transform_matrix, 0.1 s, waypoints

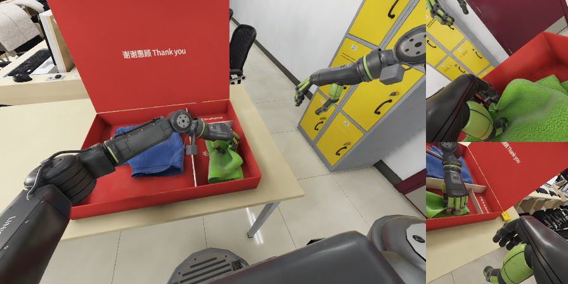R 407 -411 223, 7 6 -100, 82 56 9, 44, tips 14 18 124, 21 77 125, 4 77 125, -13 77 122, -27 79 109. L 453 -182 37, -2 -30 -96, 8 95 -30, 24, tips 15 -29 124, 21 -66 125, 4 -70 125, -13 -65 122, -27 -66 110. Base. Head -16 49. Camera 97 -24 522, 63 -18 -75, -28 -96 0
right matrix: -0.565 0.822 0.070 0.407 0.825 0.562 0.058 -0.411 0.009 0.091 -0.996 0.223; gripper: 0.044; thumb: 0.014 0.018 0.124; index: 0.021 0.077 0.125; middle: 0.004 0.077 0.125; ring: -0.013 0.077 0.122; little: -0.027 0.079 0.109
left matrix: -0.996 0.084 -0.023 0.453 0.087 0.951 -0.295 -0.182 -0.003 -0.296 -0.955 0.037; gripper: 0.024; thumb: 0.015 -0.029 0.124; index: 0.021 -0.066 0.125; middle: 0.004 -0.070 0.125; ring: -0.013 -0.065 0.122; little: -0.027 -0.066 0.110
base: 0.000 0.000 0.000
head: -0.279 0.849

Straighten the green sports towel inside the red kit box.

right matrix: -0.565 0.822 0.070 0.406 0.825 0.562 0.059 -0.412 0.009 0.091 -0.996 0.223; thumb: 0.015 0.017 0.124; middle: 0.004 0.075 0.125; ring: -0.012 0.077 0.122
left matrix: -0.996 0.083 -0.027 0.453 0.087 0.943 -0.320 -0.184 -0.001 -0.321 -0.947 0.037; gripper: 0.029; thumb: 0.015 -0.024 0.124; index: 0.021 -0.071 0.125; middle: 0.004 -0.072 0.125; ring: -0.013 -0.071 0.122; little: -0.027 -0.072 0.110
base: 0.000 -0.001 -0.001
head: -0.267 0.849
